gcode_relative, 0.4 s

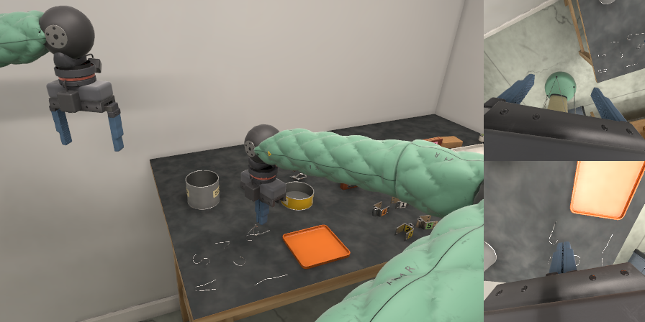R 791 -246 79, 0 0 -100, -57 -82 0, 1. L 637 79 329, 0 0 -100, 0 -100 0, 110. Camera 83 -378 631, 85 22 -47, 25 -97 -1

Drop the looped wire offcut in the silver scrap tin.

T1 G91 G1 X0.0 Y1.8 Z0.6 A0.0 B0.0 C0.0 S4.4
T2 G91 G1 X-0.2 Y0.0 Z0.1
